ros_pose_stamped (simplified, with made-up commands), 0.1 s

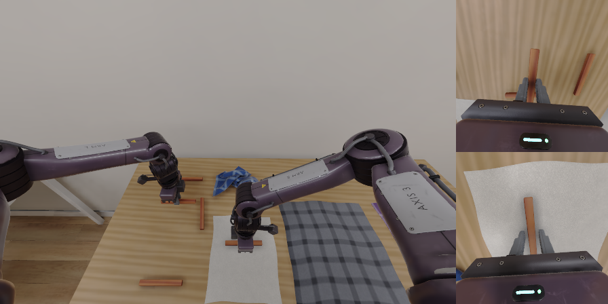R 348 -55 841, 0 -1 -100, -100 0 0, 28. L 485 203 912, 0 0 -100, 100 -1 0, 16. Base. Head 0 45. Camera 138 1 1532, 70 0 -71, 0 -100 0
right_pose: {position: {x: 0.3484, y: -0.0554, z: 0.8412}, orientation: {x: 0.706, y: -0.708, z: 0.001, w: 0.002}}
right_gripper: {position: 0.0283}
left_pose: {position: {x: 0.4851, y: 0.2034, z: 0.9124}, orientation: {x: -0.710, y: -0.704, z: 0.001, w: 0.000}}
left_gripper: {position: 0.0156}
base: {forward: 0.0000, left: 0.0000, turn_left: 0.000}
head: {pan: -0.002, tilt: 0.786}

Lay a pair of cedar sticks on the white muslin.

right_pose: {position: {x: 0.3485, y: -0.0566, z: 0.8536}, orientation: {x: 0.706, y: -0.708, z: 0.001, w: 0.002}}
left_pose: {position: {x: 0.4853, y: 0.2031, z: 0.9125}, orientation: {x: -0.710, y: -0.704, z: 0.001, w: 0.000}}
left_gripper: {position: 0.0108}
head: {pan: -0.001, tilt: 0.786}
